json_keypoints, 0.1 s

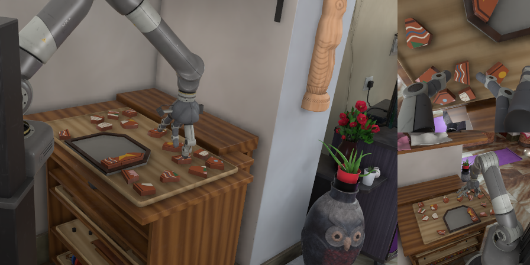R 396 -454 65, 2 2 -100, 89 45 3, 56, tips 0 -41 176, 30 125 157, 0 39 179, -30 125 157. Base. Camera -999 -486 706, 92 -2 -38, 3 -99 10
{"arm": {"points": [392.8, -456.8, 185.2, 361.6, -471.5, 64.0, 429.9, -437.2, 66.4], "thumb": [0.0, -40.9, 176.2], "index": [30.3, 124.7, 157.0], "middle": [0.0, 38.8, 178.5], "ring": [-30.3, 124.7, 157.0]}, "base": [0.0, 0.0, 0.000]}

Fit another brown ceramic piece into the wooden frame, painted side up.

{"arm": {"points": [394.0, -468.9, 177.0, 363.2, -483.6, 55.6, 432.8, -450.1, 58.5], "thumb": [0.0, -41.3, 176.2], "index": [30.3, 124.4, 157.2], "middle": [0.0, 39.0, 178.5], "ring": [-30.3, 124.4, 157.2]}}
